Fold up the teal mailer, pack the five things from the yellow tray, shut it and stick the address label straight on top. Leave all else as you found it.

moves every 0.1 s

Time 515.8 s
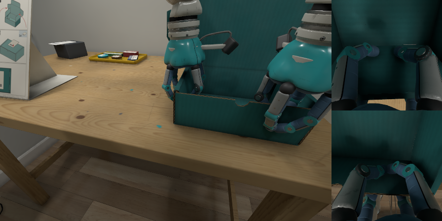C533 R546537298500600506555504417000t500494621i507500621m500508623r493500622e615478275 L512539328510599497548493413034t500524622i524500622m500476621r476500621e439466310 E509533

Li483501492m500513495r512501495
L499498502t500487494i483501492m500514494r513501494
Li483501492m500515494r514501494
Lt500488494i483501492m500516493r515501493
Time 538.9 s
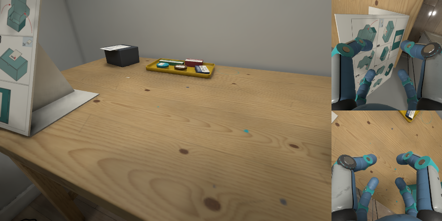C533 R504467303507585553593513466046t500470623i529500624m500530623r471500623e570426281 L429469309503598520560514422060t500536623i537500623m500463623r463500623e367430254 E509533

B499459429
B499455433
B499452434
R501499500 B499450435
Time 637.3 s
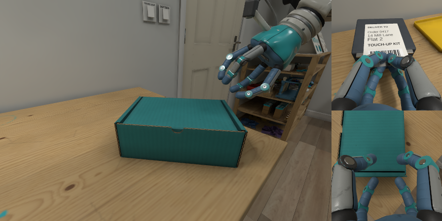C524 R536518328434574507560547565045t500470623i529500623m500529623r471500623e622488273 L299531232470536588555431547001t500506624i508500624m500491623r491500624e353462223 E505524

Lt500489494i487500492m500510493r515500492
L500498499r514500493
L501492496499500499500t500488494i486500492m500511494
L502484494498500499500t500488493i486500491r515500492
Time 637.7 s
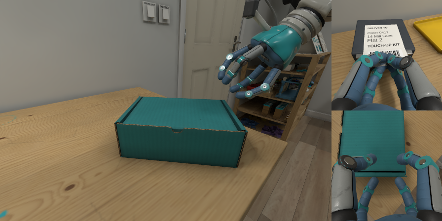C524 R536518328434574507560547565045t500470623i529500623m500529623r471500623e622488273 L300529232470536588554430547000t500505624i507500624m500492622r492500624e353461222 E505524

L505474494500501501500
L509469500503502502500
L518475516503505503500
L528484531502508504500
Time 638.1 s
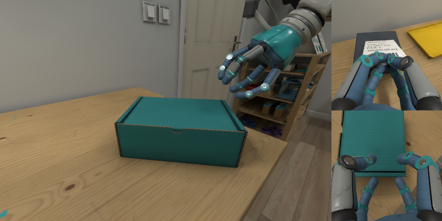C524 R536518328434574507560547565045t500470623i529500623m500529623r471500623e622488273 L304519234472534590558431544000t500505624i507500623m500493622r493500624e356450222 E505524

L533489537502510504500
L534490538501510504500
L534490539501510504500
L534490539501510504500
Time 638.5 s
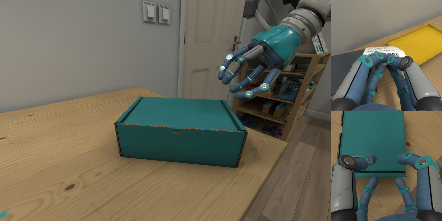C524 R536518328434574507560547565045t500470623i529500623m500529623r471500623e622488273 L318515251483530594567434534000t500505624i507500623m500493622r493500624e361438222 E505524

L534490538501510504500
L533490538501510504500
L533490538501510504500t500487492m500509495r514501492
L534490539500510504500r513501492
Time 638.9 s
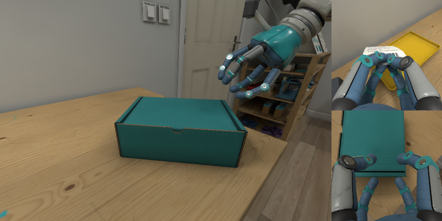C524 R536518328434574507560547565045t500470623i529500623m500529623r471500623e622488273 L333511268494528596575438523000t500505624i507500623m500493622r493500624e366430221 E505524

L534490539501510504500r513501492
L534490538501510504500r513501492
L533490538501510503500r513501493
L533489539501510503500r513501493
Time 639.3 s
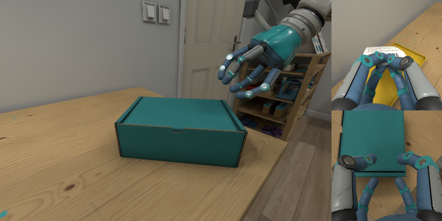C524 R536518328434574507560547565045t500470623i529500623m500529623r471500623e622488273 L348507285507527596581443510000t500505624i507500623m500493622r493500623e370426220 E505524

L533490539501509504500r513502493
L533490538501509504500t500486492r513502493
L534490538501510504500r513502493
L534490538501510504500r513502493
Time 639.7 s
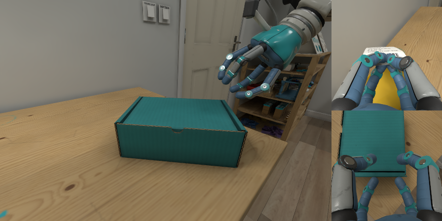C524 R536518328434574507560547565045t500470623i529500623m500529623r471500623e622488273 L362503302519527594585448498000t500505624i507500623m500493622r493500624e370426221 E505524

L533490539501509504500r513502493
L532490537501509504500m500508496r513502493
L526491530501508503500t500486491r513502493
L519493522501505502500r513502493
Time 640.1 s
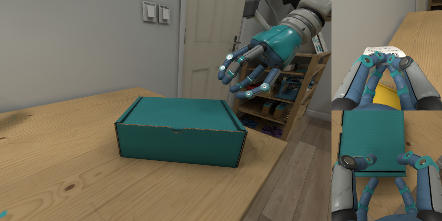C524 R536518328434574507560547565045t500470623i529500623m500529623r471500623e622488273 L375500318530527591587453486000t500505624i507500623m500492622r493500624e367429223 E505524

L510496511500503501500r513502493
L504497503r513502493
L500498499500500500500r513502493
Lr513502493
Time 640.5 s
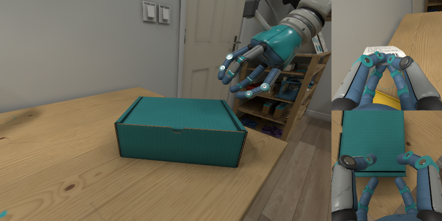C524 R536518328434574507560547565045t500470623i529500623m500529623r471500623e622488273 L378499321532528591587454483000t500505624i507500623m500492622r493500624e366431223 E505524

Lr513502493
Lm499508496r513502493
Lm499508496r513502493
L506501504498500497500m499508496r513502493
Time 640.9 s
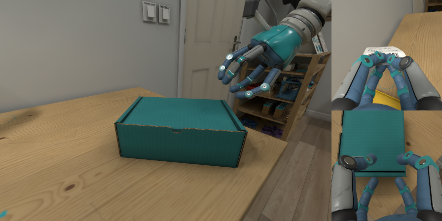C524 R536518328434574507560547565045t500470623i529500623m500529623r471500623e622488273 L378499321532528591587454484000t500505624i507500623m500492622r493500624e366431223 E505524

L516504512495500493500m499508496r512502493
L527506521492500489500m499508496r512502493
L537507527489501486500m499508496r512502493
R500499499 L543506528487502486500m499508496r512502493
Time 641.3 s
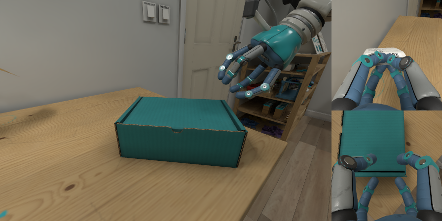C524 R536518328434574507560547565045t500470623i529500623m500529623r471500623e622488273 L389502329537532587579440489000t500505624i507500623m500492622r493500624e361438227 E505524

L546502527487502488500m499508496r512502494
L547498524488502490500m499508496r512503494
L548494522489502492500m499508496r512503494
L549490519490503494500m499508496r512503493
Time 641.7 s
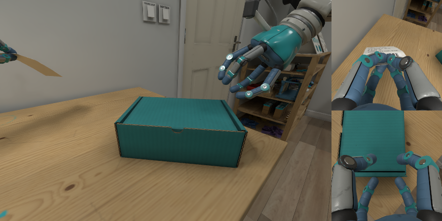C524 R536518328434574507560547565045t500470623i529500623m500529623r471500623e622488273 L409502340546541579568427498000t500505624i507500623m500492622r493500624e356456236 E505524

L549486516490502497500m499508496r512503493e502536535
L551486509491501499500m499508496r512503493
L553489502493500501500m499507496r512503494
L553495494495498502500m499507496r512503494
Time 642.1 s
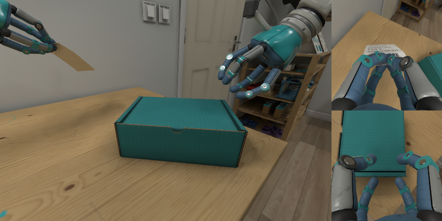C524 R536518328434574507560547565045t500470623i529500623m500529623r471500623e622488273 L431498345549549572566425506000t500505624i507500623m500492622r493500624e358470252 E505524

L552500486497495504500m499507496r512503494
L551503481498493504500m499507496r512503493
L551504479499493504500m499507496r512503493
L551505479499493505500m499507496r512503493
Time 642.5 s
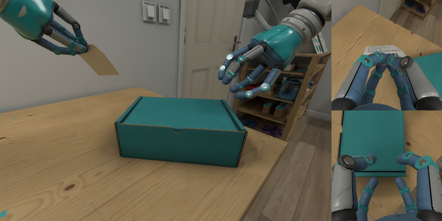C524 R536518328434574507560547565045t500470623i529500623m500529623r471500623e622488273 L454499339540554574569429514000t500505624i507500623m500492622r493500624e367482269 E505524

L551505479499493505500m499507497r512503494
L551504478499493505500m499507497r512503494e556512547
L550505478499493505500m499507497r512503494
L550506478499494505500m499507496r512503493
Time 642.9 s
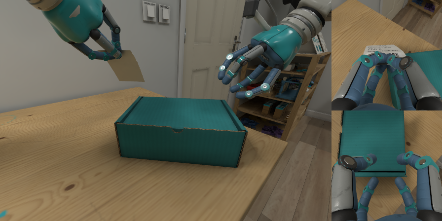C524 R536518328434574507560547565045t500470623i529500623m500529623r471500623e622488273 L475501330529558576572435522000t500505624i507500623m500492623r493500624e390489290 E505524

L550507478498495504500m499507496r512503493e565499530
L550508479498497502500m499507496r512503493e560484524
L550509479498498501500m499507497r512503494e554474520
L544510481m499507497r512503494e550473513
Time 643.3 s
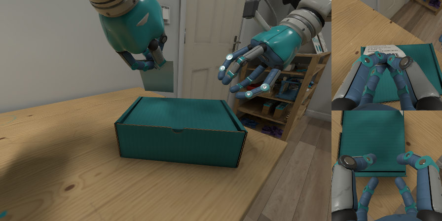C524 R536519328434574507560547565045t500470623i529500623m500529623r471500623e622488273 L497506322522561576573438528000t500505624i507500623m500492622r493500624e416484301 E505524

L535508485498500500500m499507497r512503494e538472508
L521504490m499507496r512503493e525480503
L509501495m499507496r512503493e510491501
Lm499507496r512503493e502499500
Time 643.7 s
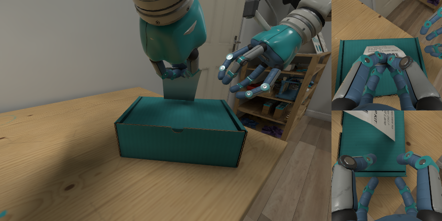C524 R536518328434574507560547565045t500470623i529500623m500529623r471500623e622488273 L507509318522562575573439529000t500505624i507500623m500492622r493500624e428475303 E505524

Lm499507497r512503494
Lm499507497r512503494
Lm499507497r512503494
Lm499507496r512503493
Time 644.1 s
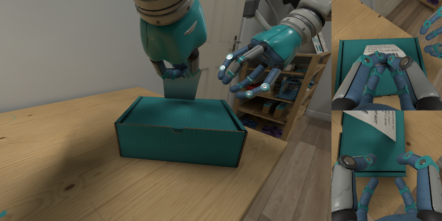C524 R536518328434574507560547565045t500470623i529500623m500529623r471500623e622488273 L507508318522562575573439529000t500505624i507500623m500492623r493500624e428475303 E505524

L499498498m499507496r512503493
Lm499507496r512503493
Lm499506497r512503494
Lm499506497r512503494
Lm499506497r512503494
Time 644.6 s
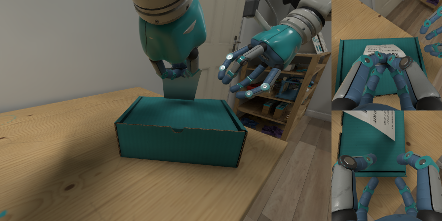C524 R536518328434574507560547565045t500470623i529500623m500529623r471500623e622488273 L507508318522562575573439529000t500505624i507500623m500492622r493500624e427475303 E505524

L500500499m499507497r512503494
L499507497500501498500m499507496r512503493e496497500
R498499499 L499514495499501497500m499507496r512503493e495497500
R487500500 L498515492498501498500m499507496r512503493e496502500
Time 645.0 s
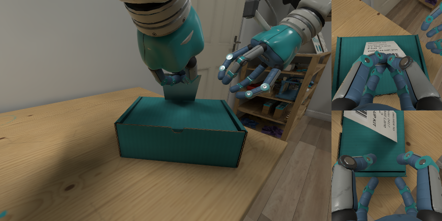C524 R536519328434574507560547565045t500470623i529500623m500529623r471500623e622488273 L507512317524562574572437529000t500505624i507500623m500492622r493500624e426475303 E505524

R474502501 L498513490496500499500m499506497r512503494e498506500
R461504502 L498513490495500500500m499506497r512503494
R455506502500501500500 L499514491495500501500m499506497r512503494
R457508502 L499515493494500501500m499507497r512503493
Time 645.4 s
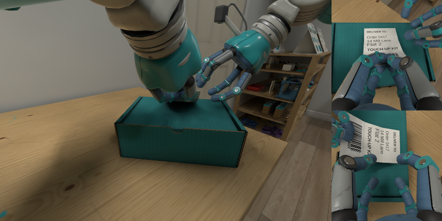C524 R521521329434575507560547565045t500470623i529500623m500529623r471500623e612490280 L506518313525567570572439533000t500505624i507500623m500492622r493500624e426478303 E505524

R463508503 L500515495493500501500m499507497r512503493
R470509503 L500514497492501501500m499507496r512503493
R476510502 L500511498493501501500m499507496r512503493
R486511501 L500506499496500500500m499507496r512503493
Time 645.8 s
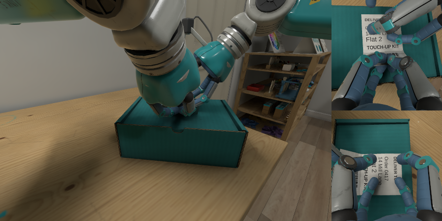C524 R507525330434574508560547564045t500470623i529500623m500528623r472500623e602492285 L506525311524574562573444539000t500505624i507500623m500492622r493500624e425481303 E505524

R495511499r499500500 L500501499498500500500m499507497r512503494
R500510499m500503501 Lm499507497r512503494
Rr497500501 Lm499507496r512503493
Rm500506502r495500502 Lm499507496r512503493
Rm500507503 Lm499507496r512503493
Rm500508503r494500503 Lt500489493i489500494m499505497r509502495
